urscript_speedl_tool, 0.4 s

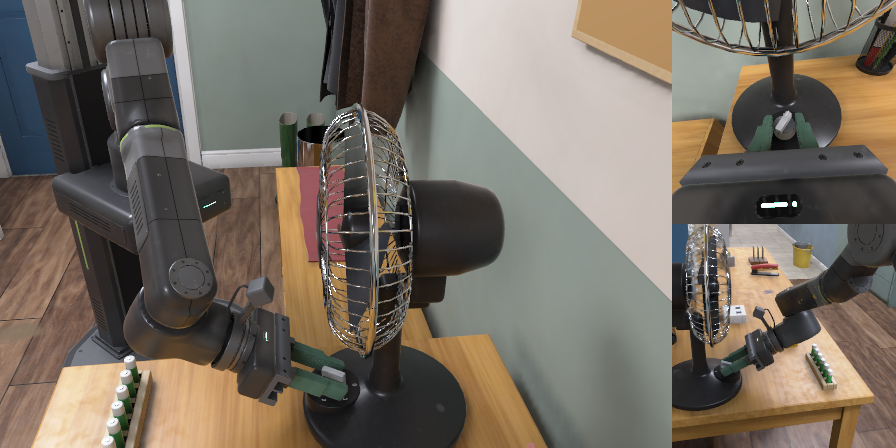R 0 534 537, 87 49 8, 10 -1 -100, 31. Camera 585, 0 50 87, 100 0 0

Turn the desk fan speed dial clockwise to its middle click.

speedl(in_tool([0.001, -0.001, 0.002, -0.56, 0.00, 0.31]), a=5)
rq_move(189)
